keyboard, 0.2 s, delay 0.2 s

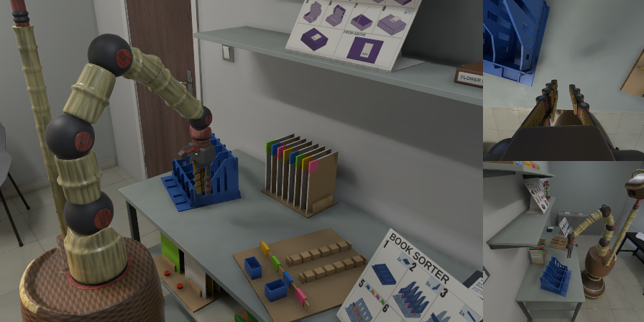R -144 773 1358, 0 100 1, 69 1 -72, 26. Base. Camera 917, 0 44 90, 100 1 0

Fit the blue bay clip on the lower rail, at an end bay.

> d15 r2 s30 e8
